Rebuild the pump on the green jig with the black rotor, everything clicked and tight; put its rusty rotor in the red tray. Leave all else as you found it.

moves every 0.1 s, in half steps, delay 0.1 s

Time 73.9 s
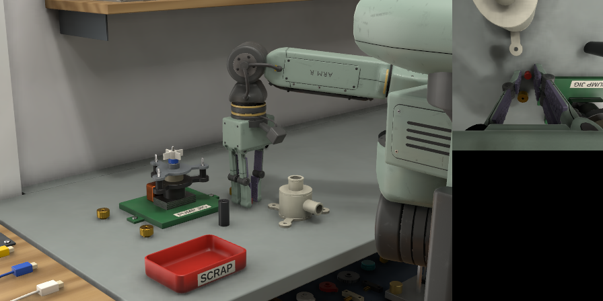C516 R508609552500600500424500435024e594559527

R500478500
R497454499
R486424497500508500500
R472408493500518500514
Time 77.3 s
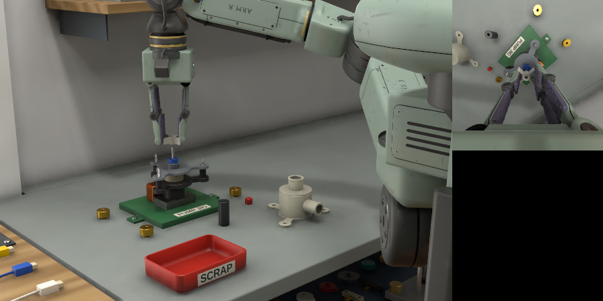C516 R473575545500600500400500508025e558539526

R471476476
R453510458
R439538446
R434560442
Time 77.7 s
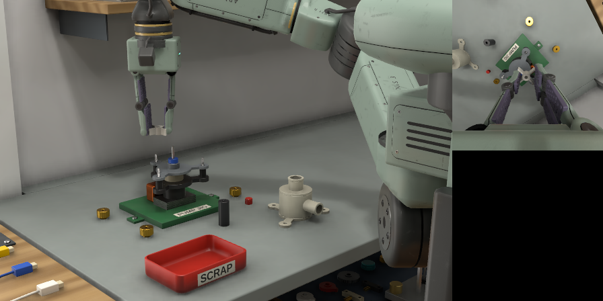C516 R466573539500600500400500508026e553536524

R434570442e452534511
R438574445e450548514
R442576449e451546512
R447580453
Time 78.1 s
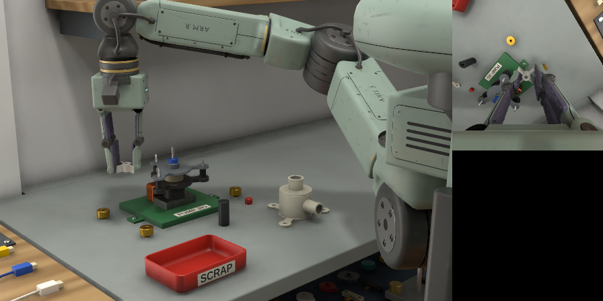C516 R453587528500600500400500508025e543543526

R454580460
R470570474
R485554488
R498538497
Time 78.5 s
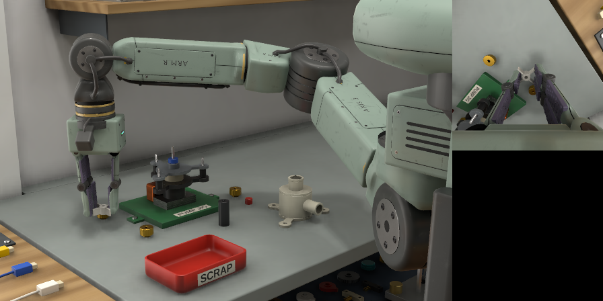C516 R445603521500600500400500508025e534551527

R500528500
R501518502
R500512500
R500506500
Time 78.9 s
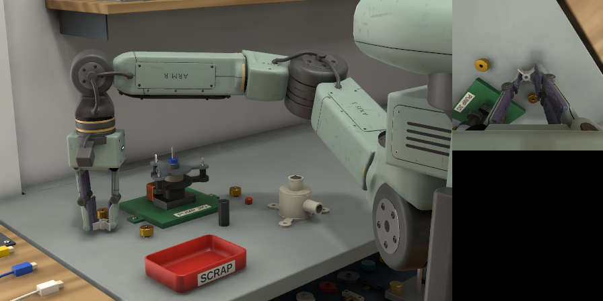C516 R445608521500600500400500508025e535553528

R500504500500500500512
hold
hold
hold
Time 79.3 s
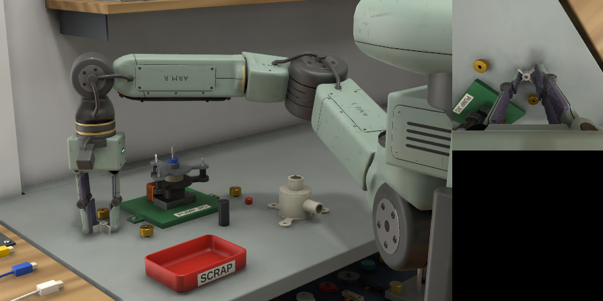C516 R445608521500600500400500508032e535554528

hold
hold
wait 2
R500480500
R504456502500498500500
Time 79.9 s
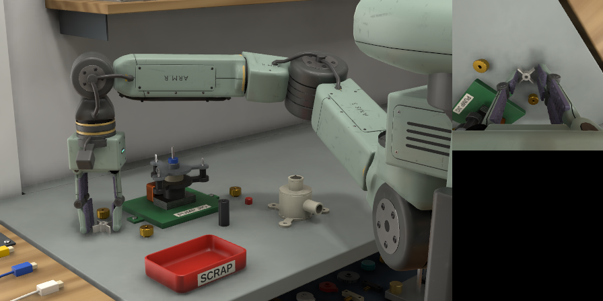C516 R445608521500600500400500508038e535554528

R516430514500486500500
R531416528500474500490
R546416540500466500500
R553422545500460500500
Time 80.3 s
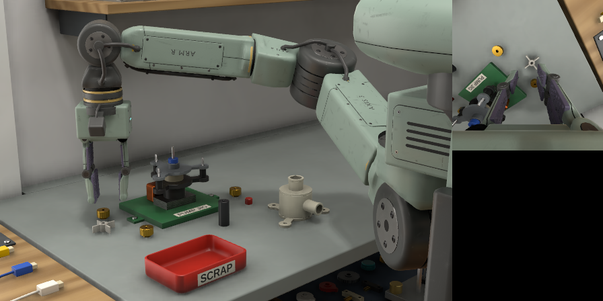C516 R449594524500600500400500495034e537549527

R555430548499456498500
R557436550499456498500
R554448546501458497500
R550462542502462499500
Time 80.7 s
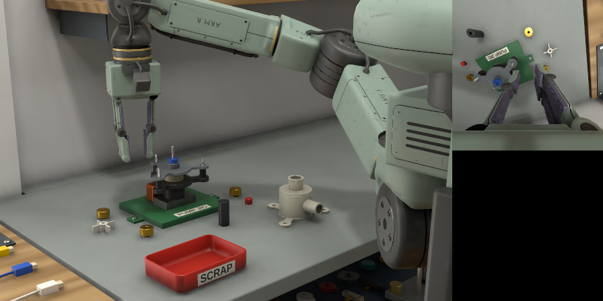C516 R462578535500600500407500462028e548545528

R541478536500466500500
R537490534500470500500
R535504530501472497500
R535514530502472499500
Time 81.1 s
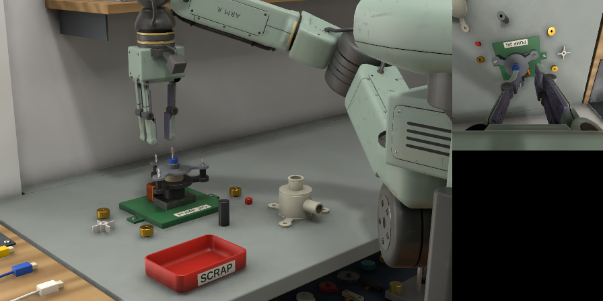C516 R469575542499600500417499445028e553545529

R526532524500478500500
R515544512500488500500
R505540504
R501530502
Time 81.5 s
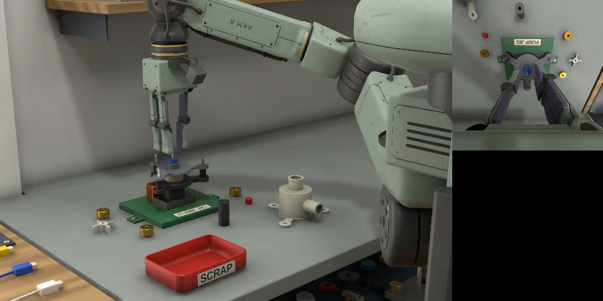C516 R474582546500600500425500434028e558549531

R500518500
R500512500
R500508500
R500506500500500500481
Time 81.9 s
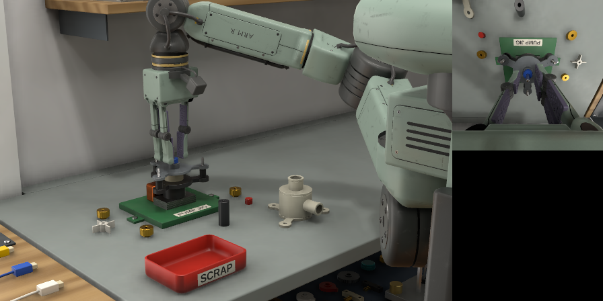C516 R474585546500600500425500434028e559552531

hold
hold
hold
hold
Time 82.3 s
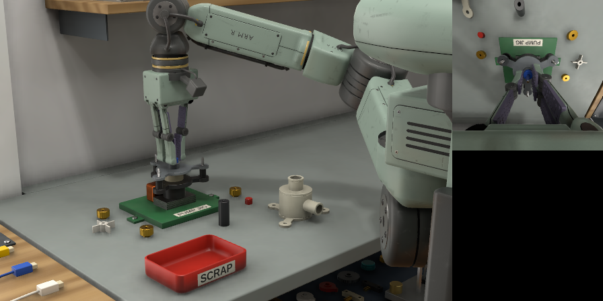C516 R474586546500600500425500434016e559552532

hold
hold
hold
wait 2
R500480500
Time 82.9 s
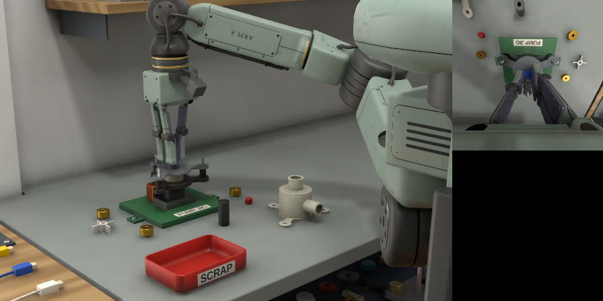C516 R474586546500600500425500434015e559552532

R500458500
R502440499
R505438497
R525456494
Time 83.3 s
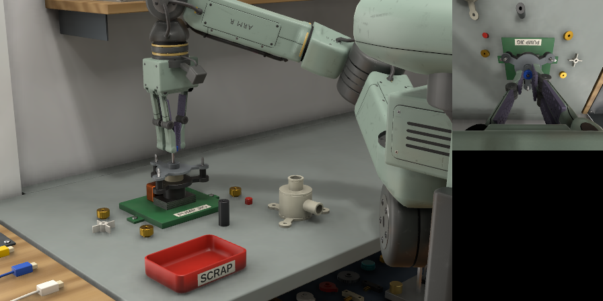C516 R474579546500600500425500434015e558549530

R549486488
R570526485
R583558482
R583576482e600522495
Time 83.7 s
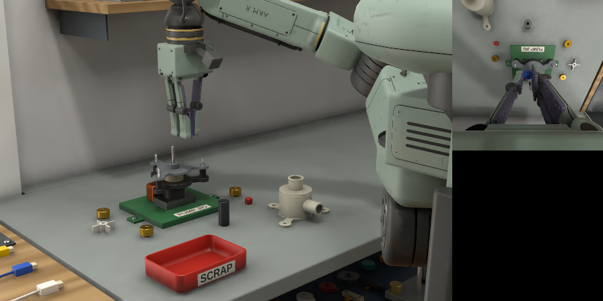C516 R483575543500600501425500434015e566547530

R581584483e603512484
R577586483e593520483
R570586485
R552576489
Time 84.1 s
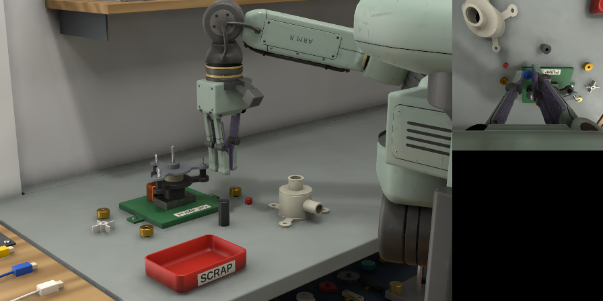C516 R499592540500600501425500434015e586552527

R534562493
R514544496
R506530499
R500520500
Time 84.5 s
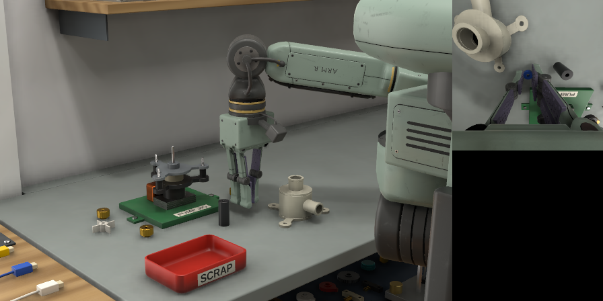C516 R507605538500600500425500434015e595559526

R498514501
R498510501
R500506500500500500513
hold
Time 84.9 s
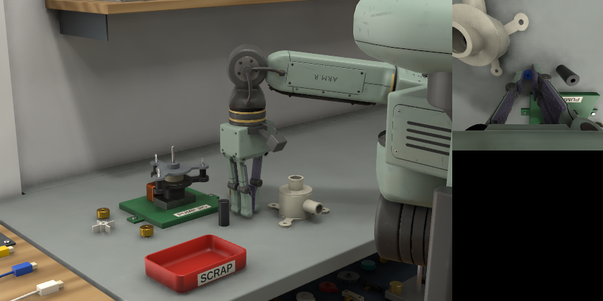C516 R507608538500600500425500434015e595561527

hold
hold
hold
hold
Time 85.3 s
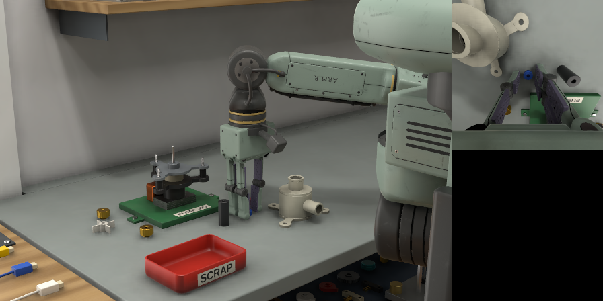C516 R507609538500600500425500434028e596561527

R497476499
R493452500500500500504
R473426505
R451414512
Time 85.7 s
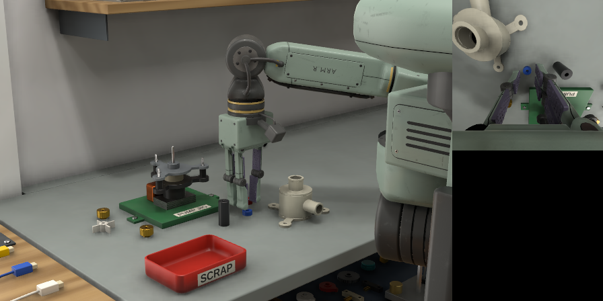C516 R505600538500600500425500434032e593557527

R431410517
R422412518
R421418516
R425428516
